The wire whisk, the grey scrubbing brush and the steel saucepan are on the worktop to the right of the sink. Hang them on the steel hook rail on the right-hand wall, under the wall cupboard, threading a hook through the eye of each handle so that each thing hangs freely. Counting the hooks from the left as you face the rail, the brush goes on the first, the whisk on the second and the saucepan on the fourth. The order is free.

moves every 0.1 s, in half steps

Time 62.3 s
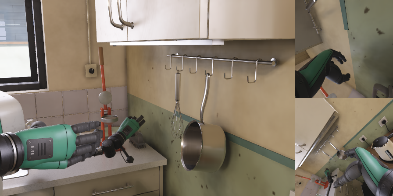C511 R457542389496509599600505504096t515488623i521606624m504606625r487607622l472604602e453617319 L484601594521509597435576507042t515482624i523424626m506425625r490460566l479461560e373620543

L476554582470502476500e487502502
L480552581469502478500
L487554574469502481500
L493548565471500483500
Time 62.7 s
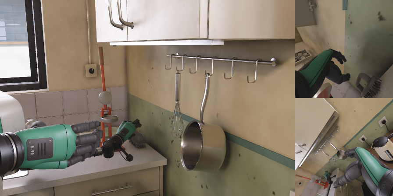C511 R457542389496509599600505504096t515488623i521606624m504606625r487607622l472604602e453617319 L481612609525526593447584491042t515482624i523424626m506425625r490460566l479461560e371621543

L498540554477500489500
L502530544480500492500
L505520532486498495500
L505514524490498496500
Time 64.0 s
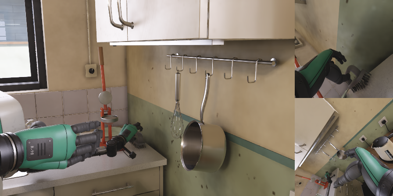C511 R457542389496509599600505504096t515488623i521606624m504606625r487607622l472604602e453617319 L483621624526538589451585478042t515482624i523424626m506425625r490460566l479461560e380623541

L511516538501502499500
L506512528501502499500
L503506514500502500500
hold
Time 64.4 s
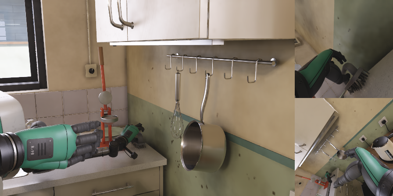C511 R457542389496509599600505504096t515488623i521606624m504606625r487607622l472604602e453617319 L484624630527537589451585479042t515482624i523424626m506425625r490460566l479461560e386623539

hold
Lt500497500i500503500m500503500
L499500501t500495500i500505500m500505500
Li500505500m500505500
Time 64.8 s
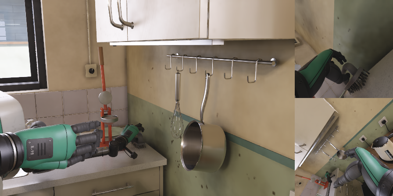C511 R457542389496509599600505504096t515488623i521606624m504606625r487607622l472604602e453617319 L484624630528537589451585479037t515479624i523427626m506428625r490460566l479461560e385622539

Lt500496500i500506500m500505500
Lt500496500i500506500m500505500
Li500506500m500505500
Lt500496500i500506500m500505500
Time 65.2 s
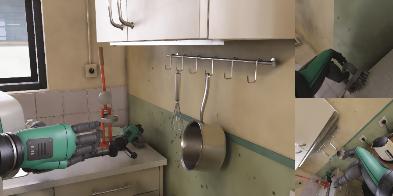C511 R457542389496509599600505504096t515488623i521606624m504606625r487607622l472604602e453617319 L484624630527537589451585479025t515474624i523434626m506434625r490460566l479461560e386622539

Lt500496500i500506500m500505500
Lt500496500i500501499m500505500
Lt500496500m500505500
Lt500496500m500500499
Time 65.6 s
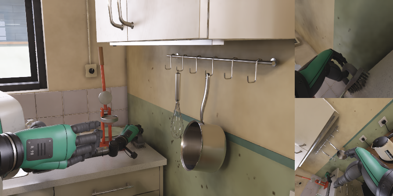C511 R457542389496509599600505504096t515488623i521606624m504606625r487607622l472604602e453617319 L484624630528537589451585479018t515470624i523436625m506439626r490460566l479461560e386622539

Lt500496500m500499499
Lt500493498i500504499m500506498r500500499l500500499
Lt501486495i499508498m500511496r500500497l500500497
Li499508498l501500497
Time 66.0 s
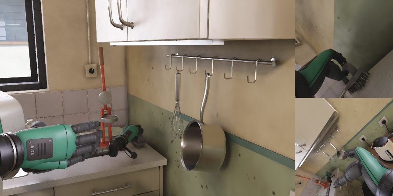C511 R457542389496509599600505504096t515488623i521606624m504606625r487607622l472604602e453617319 L484624630528537589451585479015t516468624i524438625m507439625r490460564l478461558e386622539

Lt501486495m499511496r500500497
Lm499510496r500500497l501499498
Ll501499498
Lt501483495i499507498m499511496r500500497l500500498
Lt502481493i499509497m499512495l500500498
L499490499t502480493r500499497l500500498
L499472499500500500500t502482494i499508498l500499498
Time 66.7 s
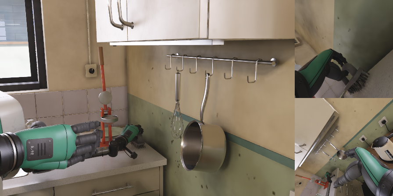C511 R457542389496509599600505504096t515488623i521606624m504606625r487607622l472604602e453617319 L484624630528537589451585480014t515467624i524438625m506439625r490460559l479460553e385622539

L498446493501500499500t501484495i499506498m500510496r500499498l500499498
L500424483504502499500t501487495m500508496r500499498e482476513
L499408469504502499500m500507497l500499499e476472516
L499400458507504498500t500484495i499507498m500508497r500499499e473472516
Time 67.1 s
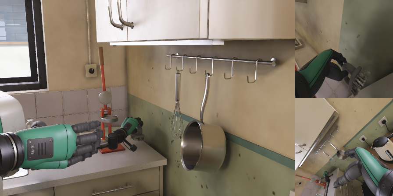C511 R457542389496509599600505504096t515488623i521606624m504606625r487607622l472604602e453617319 L484611627528535589452586482013t516468623i524438625m506441625r490459556l478459551e382618542

L503402445506504497500t500482494i498508497m500509496r499498499e476478513
L507406438507506496500t500480493i498509497m499510495e482480510
L512412431504506496500m499511495e490482507
L514412428503508494500e496482504
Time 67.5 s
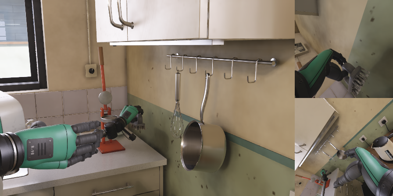C511 R457542389496509599600505504096t515488623i521606624m504606625r487607622l472604602e453617319 L486592615532531589453587486013t516467623i523438625m506441625r490457556l478458551e378614544

L520418422500508494500e507484501
L526420422497510492500e517484500
L531422422494512492500e524482498
L534422424493514490500e532480495
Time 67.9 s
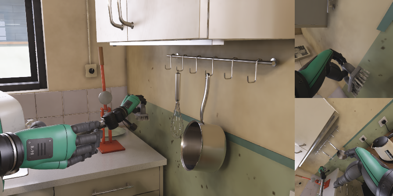C511 R457542389496509599600505504096t515488623i521606624m504606625r487607622l472604602e453617319 L491576600540531586457589488013t516467623i523438625m506441625r490457556l478458551e381611544

L533420426490514490500
L531418427489516492500
L529414430487516493500
L524412432484516493500
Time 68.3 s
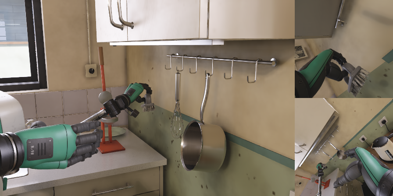C511 R457542389496509599600505504096t515488623i521606624m504606625r487607622l472604602e453617319 L498560585550535579461591485013t516467623i523438625m506441625r490457556l478458551e389606542

L520410433484516493500
L513408435486516495500e535452487
L507406435487516496500
L502406435489516497500
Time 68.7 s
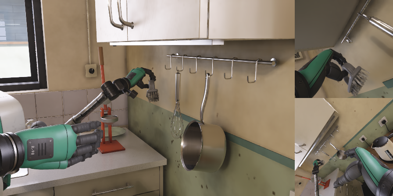C511 R457542389496509599600505504096t515488623i521606624m504606625r487607622l472604602e453617319 L502542572559541569462590479013t516467623i523438625m506441625r490457556l478458551e396597539

L500410436490516499500
L499416441492514500500
L499428449494512500500
L499440458496508499500
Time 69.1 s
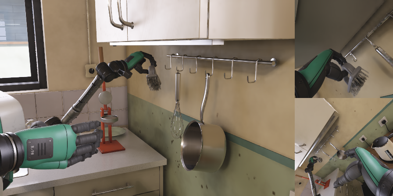C511 R457542389496509599600505504096t515488623i521606624m504606625r487607622l472604602e453617319 L502526560566545561460589477013t516467623i523438625m506441625r490457556l478458551e403588535

L502456469497506500500
L507470479497506500500
L507482487
L504492496500502500500
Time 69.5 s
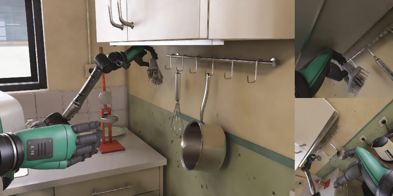C511 R457542389496509599600505504096t515488623i521606624m504606625r487607622l472604602e453617319 L503519555568546557459588477013t516467623i523438625m506441625r490457556l478458551e406583531

hold
hold
Lt499481494
hold
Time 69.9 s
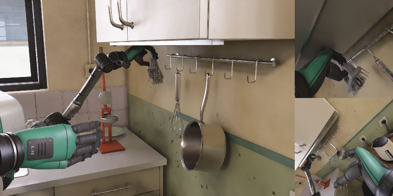C511 R457542389496509599600505504096t515488623i521606624m504606625r487607622l472604602e453617319 L504519555568546557459588477013t515467624i523438625m506441625r490457556l478458551e406583531

L500500497507498501500
L503502494514496503500
L504504493521494504500e494500506
L507506493524492504500
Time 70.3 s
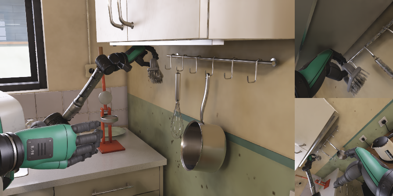C511 R457542389496509599600505504096t515488623i521606624m504606625r487607622l472604602e453617319 L504520554566543562458589483013t515467624i523438625m506440626r490457556l478458551e405583532

L507506493530490504500
L507508493531490505500
L507508493530492504500
L506506494524494504500
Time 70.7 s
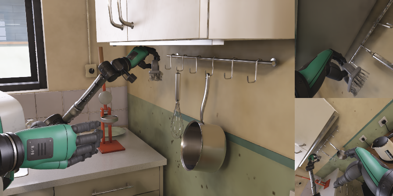C511 R457542389496509599600505504096t515488623i521606624m504606625r487607622l472604602e453617319 L505521553560531574456590499013t515467624i523438625m506440626r490457556l478458551e404585533

L504504496520494503500
L503502497514496503500
hold
hold
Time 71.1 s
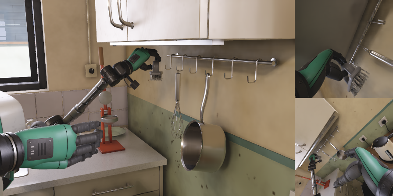C511 R457542389496509599600505504096t515488623i521606624m504606625r487607622l472604602e453617319 L506521553558524578454588507013t515467624i523438625m506440626r490457556l478458551e404586533

hold
hold
L503498500
L506498500503498500500
L510498498
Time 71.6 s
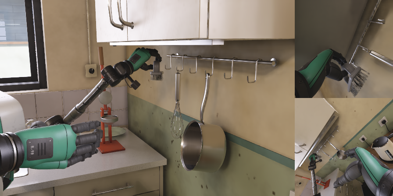C511 R457542389496509599600505504096t515488623i521606624m504606625r487607622l472604602e453617319 L507521553557524579454588507013t515467624i523438625m506440626r490457556l478458551e405586533

L511498500
L513498498
L511498500
L510498498
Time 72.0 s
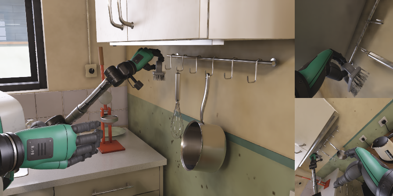C511 R457542389496509599600505504096t515488623i521606624m504606625r487607622l472604602e453617319 L510521553557524579454588507013t515467624i523438625m506440626r490457556l478458551e406586531

L510498498
L511498500
L511498500
L511498500
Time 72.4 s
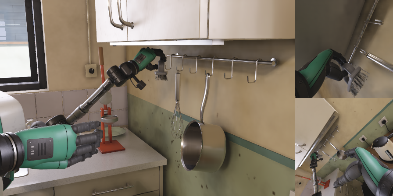C511 R457542389496509599600505504096t515488623i521606624m504606625r487607622l472604602e453617319 L512521553557523579454588507013t515467624i523438625m506440626r490457556l478458551e408585530

L510498498
L510498498
L511498500
L511498500
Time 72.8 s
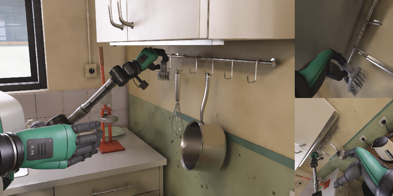C511 R457542389496509599600505504096t515488623i521606624m504606625r487607622l472604602e453617319 L514521553557523579454588507013t515467624i523438625m506440626r490457556l478458551e410584529

L511498500
L513500498
L513500498
L511498500
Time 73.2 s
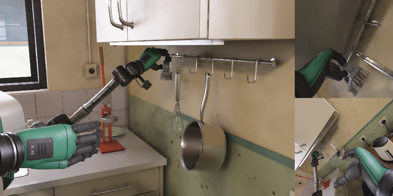C511 R457542389496509599600505504096t515488623i521606624m504606625r487607622l472604602e453617319 L517521553557523579454588507013t515467624i523438625m506440626r490457556l478458551e411584527

L510498498
L510498498
L510498498
L511498500
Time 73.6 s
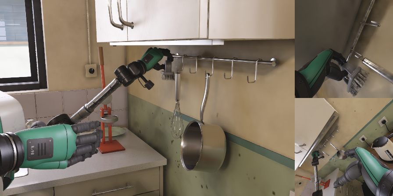C511 R457542389496509599600505504096t515488623i521606624m504606625r487607622l472604602e453617319 L519521553557523579454588507013t515467624i523438625m506440626r490457556l478458551e413583525

L511498500
L513498498
L499500499
L494500500
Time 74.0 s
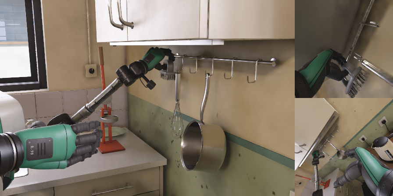C511 R457542389496509599600505504096t515488623i521606624m504606625r487607622l472604602e453617319 L520521553557523579454588507013t515467624i523438625m506441625r490457556l478458551e414582524

hold
Lt501481493i499510497
hold
hold
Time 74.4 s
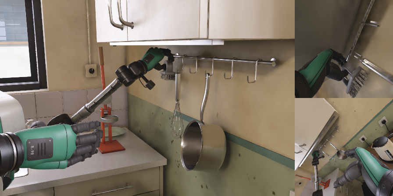C511 R457542389496509599600505504096t515488623i521606624m504606625r487607622l472604602e453617319 L520521553557523579454588507013t516467624i524438625m506441625r490457556l478458551e413583524

hold
L500500500
L500502500500502500500
L500506500
L497508500
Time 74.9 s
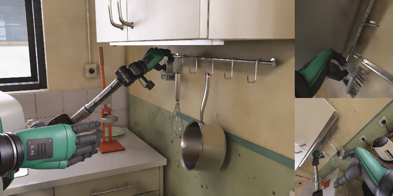C511 R457542389496509599600505504096t515488623i521606624m504606625r487607622l472604602e453617319 L520522553558523578454588507013t516467624i524438625m506441625r490457556l478458551e413583525

L497510500
L497508500
L500498500
hold
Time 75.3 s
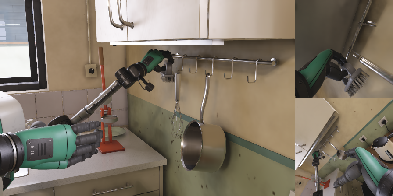C511 R457542389496509599600505504096t515488623i521606624m504606625r487607622l472604602e453617319 L520523553558523578454588508013t515467624i524438625m506440626r490457556l478458551e413584526

hold
hold
hold
hold
Lt501484495i499508497m499510496
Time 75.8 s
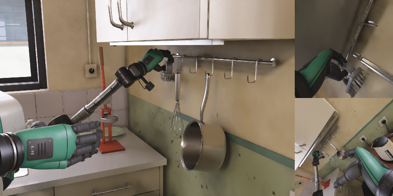C511 R457542389496509599600505504096t515488623i521606624m504606625r487607622l472604602e453617319 L519523553558523578454588507013t515467624i524438625m506440626r490457556l478458551e413584525

Lt500493498i499503499m500504498
Lt500501500i500499500m500499500
L501500501t500501500i500499500
Lt500501500i500498500m500498500
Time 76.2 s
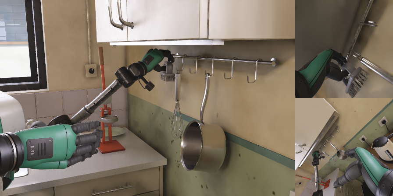C511 R457542389496509599600505504096t515488623i521606624m504606625r487607622l472604602e453617319 L520523553558523578454588507017t515469624i524436625m506439626r490457556l478458551e413584525

Lt500502500i500498500m500498500
Lt500504500i500496500m500495500
Lt500510500i500490500m500489499r500501502l500501501
Li500490499r500502506l501502505
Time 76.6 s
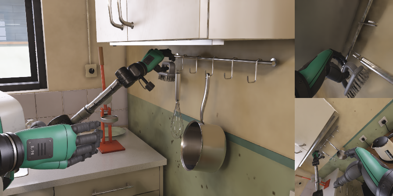C511 R457542389496509599600505504096t515488623i521606624m504606625r487607622l472604602e453617319 L520523553558523578454588508032t515476624i524428625m506430625r490458557l478459552e413584525

Lt500506500i500495500r500501504l500501504
L499498499497500500500r500501506l501502504
Lr500501505l501501504
L499498499500500500500i500501500l501501504
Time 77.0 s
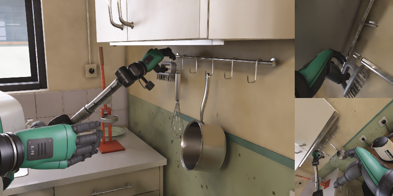C511 R457542389496509599600505504096t515488623i521606624m504606625r487607622l472604602e453617319 L520523553558524578454588506039t515480624i524426625m506426625r490460564l479461558e413584525

L493500496l500500502
L484500490r500500501
L471500483
L460498478
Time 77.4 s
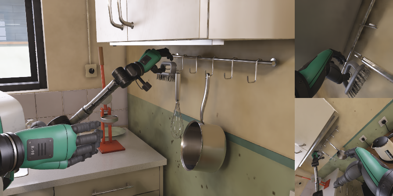C511 R457542389496509599600505504096t515488623i521606624m504606625r487607622l472604602e453617319 L516523550558524578454588507039t515480624i524426625m506426625r490460566l478461559e412585527

L450500471
L447506468
L446516467
L446524470e467520529
